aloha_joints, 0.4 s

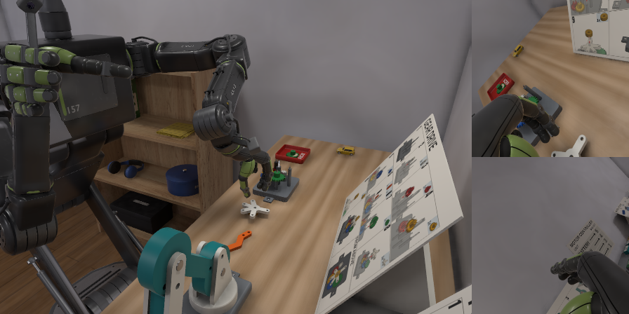R joints 40 10 -6 132 -17 -79 92, 538 -249 427, 95 32 -2, 32 -92 23, 96, tips 15 -12 123, 21 106 124, 4 106 125, -13 107 122, -28 104 102. L joints 97 14 -112 84 76 -102 144, 523 130 80, 1 2 -100, -25 -97 -2, 34, tips 15 -22 124, 24 -71 125, 6 -71 126, -10 -40 66, -21 -39 60. Torso joints 381. Base. Camera 878 -458 491, -52 74 -43, 82 57 -1
[1.686, 0.245, -1.950, 1.460, 1.329, -1.774, 2.515, 0.35, 0.015, -0.022, 0.124, 0.024, -0.071, 0.125, 0.006, -0.071, 0.126, -0.010, -0.040, 0.066, -0.021, -0.039, 0.060, 0.705, 0.177, -0.104, 2.309, -0.295, -1.375, 1.604, 1.00, 0.015, -0.012, 0.123, 0.021, 0.106, 0.124, 0.004, 0.106, 0.125, -0.013, 0.107, 0.122, -0.028, 0.104, 0.102, 0.381, 0.000, 0.000, 0.000]

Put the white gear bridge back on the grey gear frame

[1.630, 0.220, -1.961, 1.395, 1.335, -1.757, 2.561, 0.35, 0.015, -0.022, 0.124, 0.024, -0.072, 0.125, 0.006, -0.071, 0.126, -0.010, -0.040, 0.066, -0.021, -0.039, 0.060, 0.707, 0.177, -0.103, 2.309, -0.293, -1.377, 1.603, 1.00, 0.015, -0.012, 0.123, 0.021, 0.106, 0.124, 0.004, 0.106, 0.125, -0.013, 0.107, 0.122, -0.028, 0.104, 0.102, 0.380, 0.000, 0.000, 0.000]
